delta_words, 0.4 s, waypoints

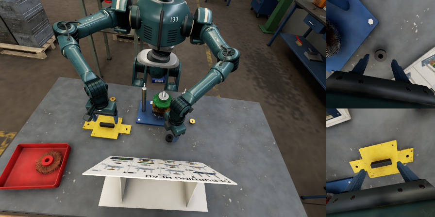R -197 639 417, 0 100 1, -100 0 7, 89. L 116 660 375, -1 100 0, 45 0 -89, 63. Base. Camera 713, 9 78 62, 99 -12 0

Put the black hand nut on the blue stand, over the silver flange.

R left 1 tipaway 0 L left 1 down 35 near 1 tipaway 0 B500500500
